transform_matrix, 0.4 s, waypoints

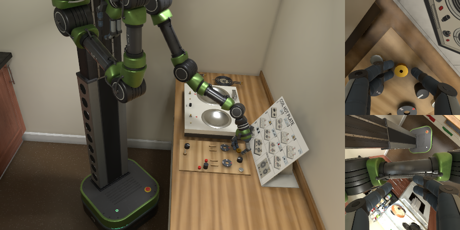R 303 -214 1598, -47 -1 -88, 88 0 -47, 40, tips 0 -29 145, 12 28 146, -12 28 146. L 643 367 888, 0 0 -100, 100 -8 0, 32, tips 0 25 145, 12 -25 146, -12 -24 147. Base. Camera 1213 -782 2049, -54 57 -62, 69 73 6
right matrix: -0.003 0.884 -0.468 0.303 1.000 -0.002 -0.011 -0.214 -0.010 -0.468 -0.884 1.598; gripper: 0.040; thumb: 0.000 -0.029 0.145; index: 0.012 0.028 0.146; middle: -0.012 0.028 0.146
left matrix: 0.076 0.997 0.001 0.643 0.997 -0.076 0.004 0.367 0.004 0.001 -1.000 0.888; gripper: 0.032; thumb: 0.000 0.025 0.145; index: 0.012 -0.025 0.146; middle: -0.012 -0.024 0.147
base: 0.000 0.000 0.000

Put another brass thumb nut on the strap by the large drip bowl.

right matrix: -0.003 0.884 -0.468 0.303 1.000 -0.001 -0.010 -0.214 -0.009 -0.468 -0.884 1.598
left matrix: 0.075 0.997 0.003 0.643 0.997 -0.075 0.004 0.366 0.004 0.002 -1.000 0.887; gripper: 0.023; thumb: 0.000 0.020 0.145; index: 0.012 -0.021 0.146; middle: -0.012 -0.019 0.147
